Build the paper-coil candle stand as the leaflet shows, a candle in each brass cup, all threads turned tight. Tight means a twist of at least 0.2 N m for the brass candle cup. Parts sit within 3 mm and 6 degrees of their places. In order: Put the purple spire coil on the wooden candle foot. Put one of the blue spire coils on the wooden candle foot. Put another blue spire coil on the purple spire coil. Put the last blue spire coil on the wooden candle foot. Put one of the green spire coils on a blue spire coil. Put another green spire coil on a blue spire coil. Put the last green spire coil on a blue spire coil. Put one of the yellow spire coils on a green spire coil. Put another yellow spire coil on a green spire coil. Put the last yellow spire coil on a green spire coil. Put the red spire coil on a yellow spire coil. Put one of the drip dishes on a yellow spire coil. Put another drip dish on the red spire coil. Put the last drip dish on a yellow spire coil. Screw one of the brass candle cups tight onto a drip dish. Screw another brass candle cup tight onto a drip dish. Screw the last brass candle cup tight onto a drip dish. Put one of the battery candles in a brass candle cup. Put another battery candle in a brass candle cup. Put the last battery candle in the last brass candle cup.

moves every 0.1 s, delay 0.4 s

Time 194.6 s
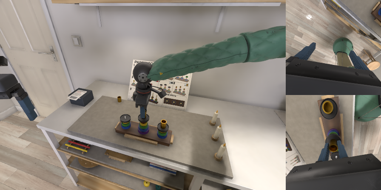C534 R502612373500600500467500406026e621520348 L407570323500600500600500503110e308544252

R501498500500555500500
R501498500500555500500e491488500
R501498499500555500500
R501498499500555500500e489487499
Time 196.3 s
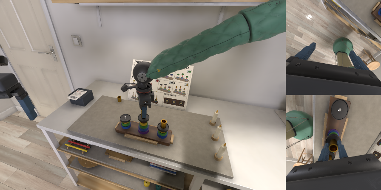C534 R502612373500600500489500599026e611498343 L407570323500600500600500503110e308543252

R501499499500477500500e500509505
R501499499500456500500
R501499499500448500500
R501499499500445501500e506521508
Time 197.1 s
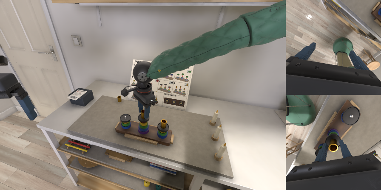C534 R503611373500600500439500579039e614503345 L407570323500600500600500503110e308543252

R501498499500446501500e504516505
R502499499500444500500
R501499499501445500500
R501499499500444500500e502515505
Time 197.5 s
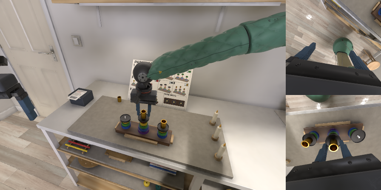C534 R502612373500600500401500517039e617510347 L407570323500600500600500503110e308544252

R501499499500445500500
R500499499500446501500e500515505
R501499499500445501500
R502498499500445500500e500513504
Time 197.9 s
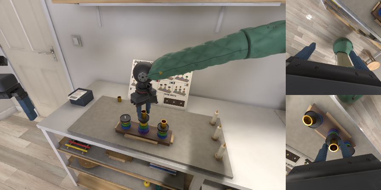C534 R503612373500600500421500439039e620517348 L407570323500600500600500503110e308544252

R501499498500444500500
R500499499500445500500e498512505
R501499499501445500500
R501498499501445501500e500511503
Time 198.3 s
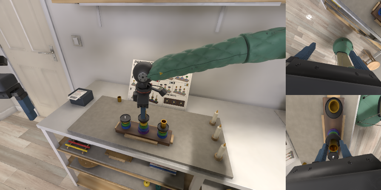C534 R502612373500600500502500400039e622521349 L407570323500600500600500503110e308544252

R501499499500445500500
R501498499500445500500e497511504
R501499499500445500500
R501500499500445500500e500510503
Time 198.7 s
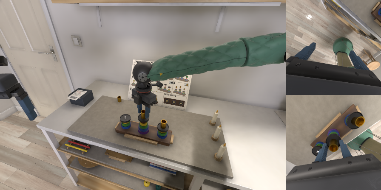C534 R502612373500600500576500435039e623526349 L407570323500600500600500503110e308544252

R501499499500445500500
R501498499500445500500
R501499499500444500500e499510503
R501499499500449500500
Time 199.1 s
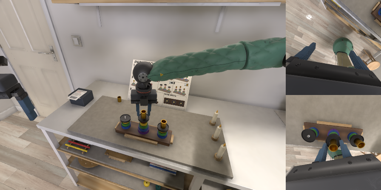C534 R502612373500600500600500503039e624530350 L407570323500600500600500503110e308544252

R501498499501468500500
hold
R501499499500498500500
R501499499500500500461
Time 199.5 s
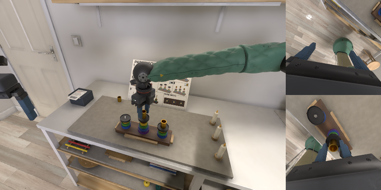C534 R502612373500600500557500582039e625533350 L407570323500600500600500503110e308544252

hold
hold
hold
hold
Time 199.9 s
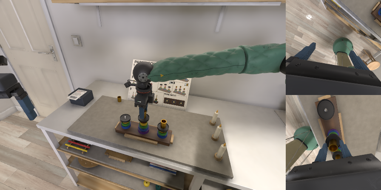C534 R502611373500600500531500595039e625534350 L407570323500600500600500503110e308543252

hold
hold
hold
R501499499500523500500e496497502
R501499499500546500500
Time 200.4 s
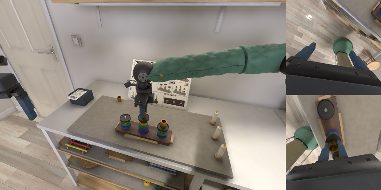C534 R502612373500600500531500595026e625534350 L407570323500600500600500503110e308543252

R501499499500554500500e496494501
R501499499500554500500
R501499499500556500500e496494501
R501499499500555500500
R501499499500556500500e496494501
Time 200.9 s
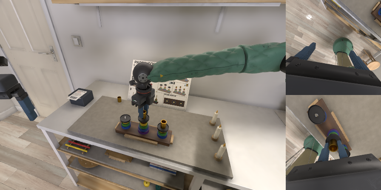C534 R502612373500600500569500573026e625533350 L407570323500600500600500503110e308544252

R501499499500555500500
R501499499500554500500e495494501
R501499499500554500500
R501499499500556500500e494493501
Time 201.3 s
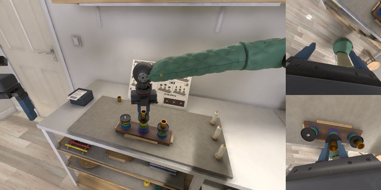C534 R502612373500600500600500496026e624530350 L407570323500600500600500503110e308544252

R501499499500555500500
R501499499500555500500e494492501
R501499499500554500500
R501499499500556500500e493491501
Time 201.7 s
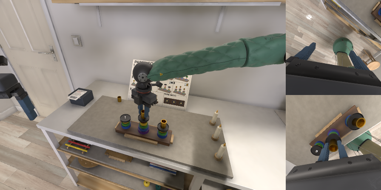C534 R502612373500600500565500424026e623526349 L407570323500600500600500503110e308543252

R501499499500555500500
R501499499500554500500e493491500
R501499499500555500500
R501499499500556500500e492489500
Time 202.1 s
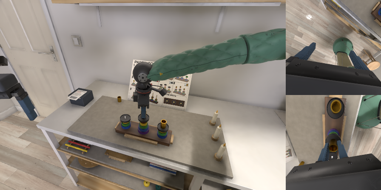C534 R502612373500600500498500400026e622522349 L407570323500600500600500503110e308544252

R501499499500554500500
R501499499500555500500e491489500
R501499499500555500500
R501499499500556500500e490488500
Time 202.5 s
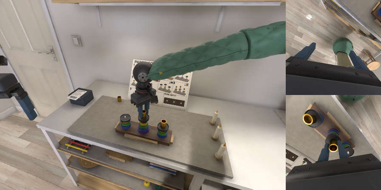C534 R502612373500600500418500443026e620516348 L407570323500600500600500503110e308544252

R501499499500555500500
R501499499500555500500e489487499
R501499499500555501500
R501499499500554500500e487486499
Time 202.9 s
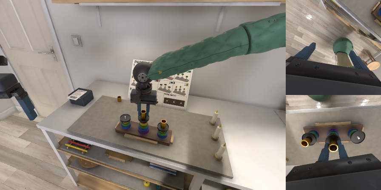C534 R502612373500600500403500523026e617510347 L407570323500600500600500503110e308544252

R501499499500550500500
R501499499500531500500
R501499499500511500500
hold
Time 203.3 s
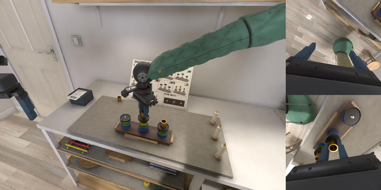C534 R502612373500600500444500583026e614503345 L407570323500600500600500503110e308543252

hold
R501499499500500500512
hold
hold
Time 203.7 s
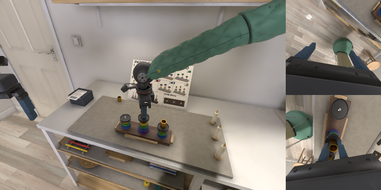C534 R502612373500600500489500599026e611499344 L407570323500600500600500503110e308544252

hold
hold
hold
R501498499500488500500
R501498499500465500500e503514506
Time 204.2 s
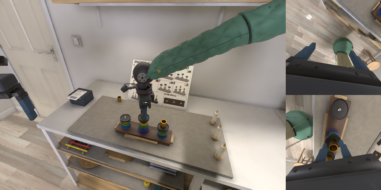C534 R502612373500600500489500599038e611499344 L407570323500600500600500503110e308543252

R501499499500450501500
R501499499500447501500e506519507
R501499499501444500500
R501499499501445500500
R501499499500446500500
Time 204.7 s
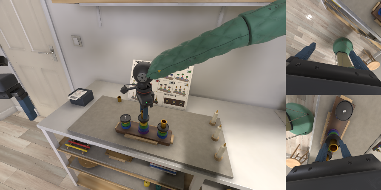C534 R503612373500600500464500593038e613501344 L407570323500600500600500503110e308543252

R501499499500444500500e503518506
R501499499500445500500
R501499499500445500500e502516506
R501498499500445501500
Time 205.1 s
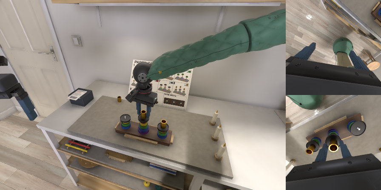C534 R502612373500600500408500538038e617508346 L407570323500600500600500503110e308544252

R501499499500446501500e502515505
R501500499500445500500
R501499499501446500500
R501499499501446500500e501514504
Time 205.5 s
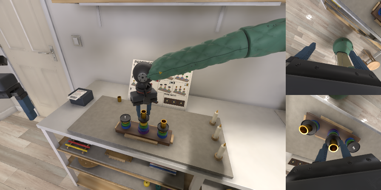C534 R502612373500600500410500456038e619515347 L407570323500600500600500503110e308543252

R501498499500446500500
R501498499500446500500e500512504
R501499499500444500500
R501499499500444500500e499512504
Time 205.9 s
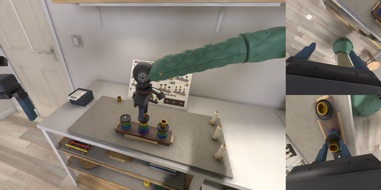C534 R502612373500600500473500404038e621521349 L407570323500600500600500503110e308544252

R501499499500444500500
R501499499500445500500e500510503
R501499499500445500500
R500498499500444500500e498511504
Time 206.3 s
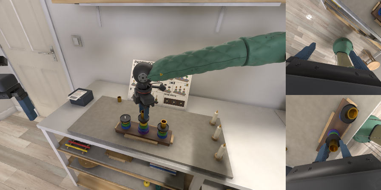C534 R503612373500600500552500414038e623525349 L407570323500600500600500503110e308544252

R501499499500444500500
R501499499500445500500e499510503
R501499499500446500500
R501499499500445500500e498509503
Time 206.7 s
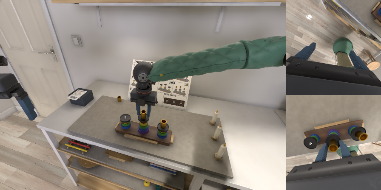C534 R503612373500600500598500481038e624529350 L407570323500600500600500503110e308544252

R501499499500445500500
R501498499500459500500
R501499499500480500500
R501499499
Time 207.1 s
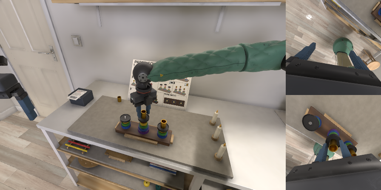C534 R502612373500600500579500561038e624532350 L407570323500600500600500503110e308543252

hold
R501499499500500500461
hold
hold
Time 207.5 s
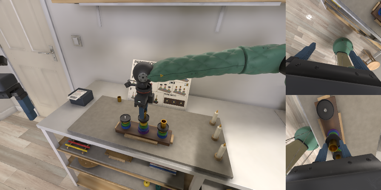C534 R502612373500600500532500595038e625535351 L407570323500600500600500503110e308544252

hold
hold
hold
R501499499500523500500e497495501
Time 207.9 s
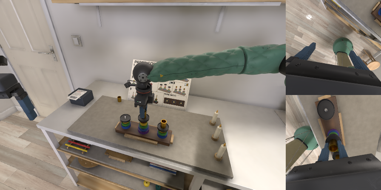C534 R502612373500600500531500595026e625535351 L407570323500600500600500503110e308544252

R501499499500546500500
R501499499500555500500
R501499499500555500500e497494501
R501499499500555500500
R501499499500555500500
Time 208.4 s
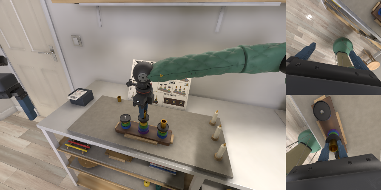C534 R502612373500600500553500585026e625534351 L407570323500600500600500503110e308543252

R501499499500554500500e495495501
R501499499500555500500
R501499499500555500500e494493501
R501499499500555500500
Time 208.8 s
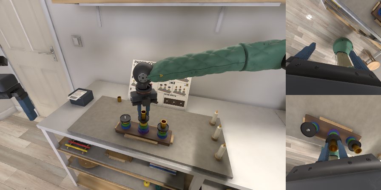C534 R502612373500600500598500518026e624531350 L407570323500600500600500503110e308544252

R501499499500556500500e495492501
R501499499500555500500
R501499499500555500500e494493501
R501499499500554500500
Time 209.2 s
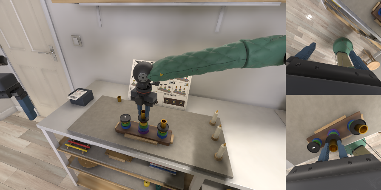C534 R502612373500600500579500439026e623527350 L407570323500600500600500503110e308543252

R501499499500555500500e493492501
R501499499499556500500
R501499499499554500500e493492501
R501499499500555500500
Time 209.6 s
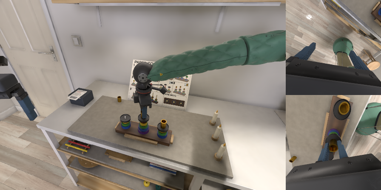C534 R502612373500600500508500400026e622523349 L407570323500600500600500503110e308543252

R501499499500555500500e492490500
R501499499500556500500
R501499499500554500500e491489500
R501499499500555500500
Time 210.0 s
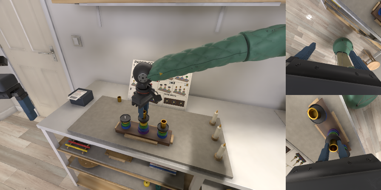C534 R502612373500600500432500427026e620518348 L407570323500600500600500503110e308544252

R501499499500555500500e490488500
R501499499500555500500
R501499499500556500500e489487499
R501499499500556500500
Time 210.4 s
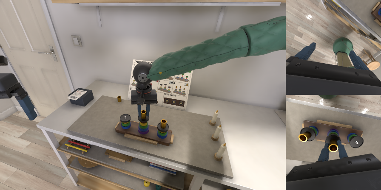C534 R502612373500600500400500502026e618512347 L407570323500600500600500503110e308544252

R501499499500554500500e488486499
R501499499500551500500
R501499499500531500500
R501498499500511500500
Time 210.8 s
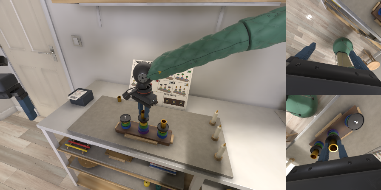C534 R502612373500600500435500576026e615506346 L407570323500600500600500503110e308543252

hold
hold
hold
hold
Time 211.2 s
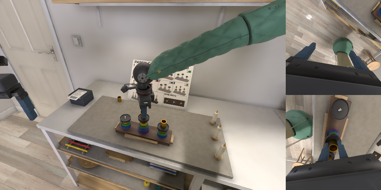C534 R502612373500600500489500599026e612500344 L407570323500600500600500503110e308543252

hold
hold
hold
R501498499500500500513
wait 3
R501498499500488500500
R501499499500468500500e503513506
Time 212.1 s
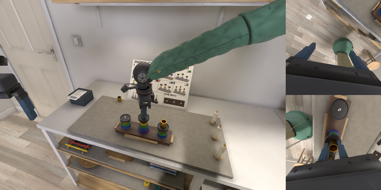C534 R502612373500600500489500599026e612500344 L407570323500600500600500503110e308543252

R501499499500454500500
R501499499500449500500
R501499499500449501500e504520507
R502499499500449500500
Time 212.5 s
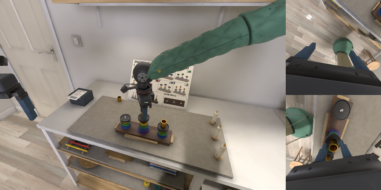C534 R502612373500600500476500597039e612500344 L407570323500600500600500503110e308543252

R501498499500450500500
R501499499500449500500e502517506
R501499499501451501500
R501499499501450501500e502515505
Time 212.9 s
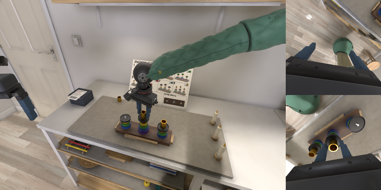C534 R502612373500600500416500554039e616507346 L407570323500600500600500503110e308543252

R501499499500450500500
R501499499500450500500
R501499499500450500500e500514505
R501499499500450500500
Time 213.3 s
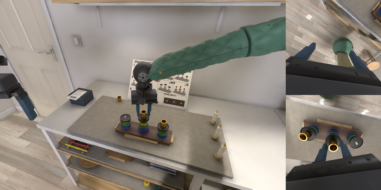C534 R503612373499600500402499480039e619513347 L407570323500600500600500503110e308543252

R501499499500449500500e501512504
R501499499500449500500
R501498499500450501500
R501499499500450501500e499512504
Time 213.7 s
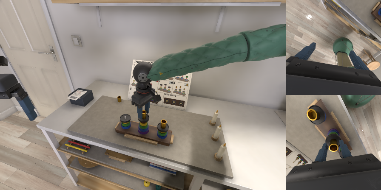C534 R502612373500600500443500418039e620518348 L407570323500600500600500503110e308544252

R501499499501449500500
R500498499501450500500
R501499499500449500500e499512504
R502499499500449500500
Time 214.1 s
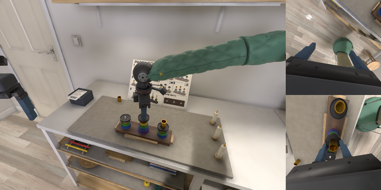C534 R503612373500600499517499402039e622523349 L407570323500600500600500503110e308544252

R501499499500450500500e499509503
R501499499500449500500
R501498499500460500500
R501499499500481500500
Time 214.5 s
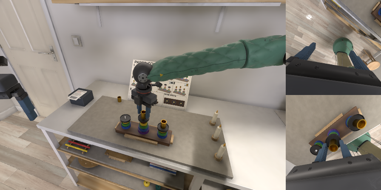C534 R502612373500600500581500441039e623527350 L407570323500600500600500503110e308544252

hold
hold
R501498499500501500460
hold
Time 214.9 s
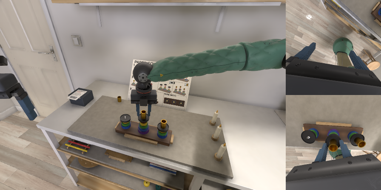C534 R502612373500600500600500501039e624530350 L407570323500600500600500503110e308544252

hold
R501499499
hold
hold
hold
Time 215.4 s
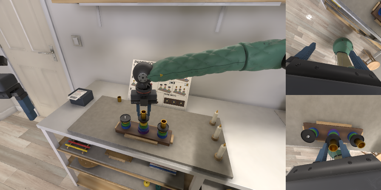C534 R502612373500600500600500501026e624530350 L407570323500600500600500503110e308544252

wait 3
R501500499
hold
hold
R501500499500521500500e495498502
R501500499500542500500
R501500499500549500500e495494501
R501500499500552500500
R501500499500552500500
R501500499500550500500e495493501
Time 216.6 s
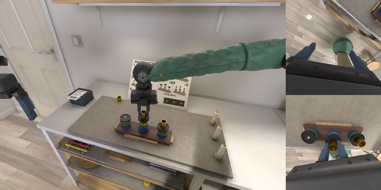C534 R502612373500600500599500488026e624530350 L407570323500600500600500503110e308544252

R501500499500550500500
R501500499500551500500
R501500499500549500500e493493501
R501500499500551500500
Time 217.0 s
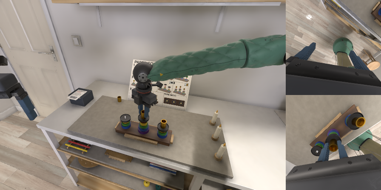C534 R502612373500600500563500423026e623526350 L407570323500600500600500503110e308544252

R501500499500550500500
R501500499500550500500e493493501
R501500499500551500500
R501500499500551500500e492491501
